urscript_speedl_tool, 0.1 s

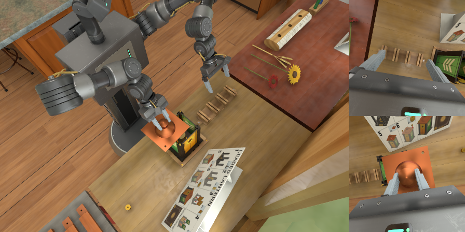R -118 864 422, 31 91 -29, -68 0 -73, 41. L 135 898 643, 33 90 -29, -71 3 -71, 110. Base. Camera 1142, -7 88 46, 100 8 0

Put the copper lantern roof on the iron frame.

speedl(in_tool([-0.001, -0.006, -0.001, -0.02, 0.02, 0.05]), a=5) # right
rq_move(252) # right
speedl(in_tool([0.000, 0.000, 0.000, 0.00, 0.00, 0.00]), a=5) # left
rq_move(1) # left
set_base([0.000, 0.000, 0.00])
